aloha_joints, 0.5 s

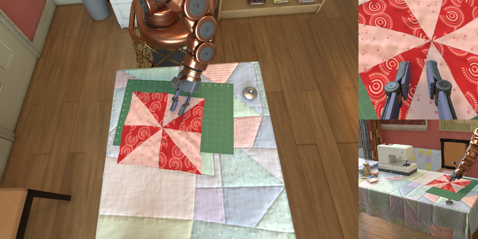R joints -33 7 24 34 64 -24 139, 536 67 68, 56 -40 -73, -57 -82 1, 22. Torso joints 501. Camera 890 116 759, -41 -6 -91, 2 100 -7
[-0.572, 0.124, 0.415, 0.598, 1.119, -0.426, 2.421, 0.23, 0.501]

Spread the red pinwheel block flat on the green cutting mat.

[-0.755, 0.141, 0.465, 0.610, 1.099, -0.463, 2.553, 0.23, 0.501]
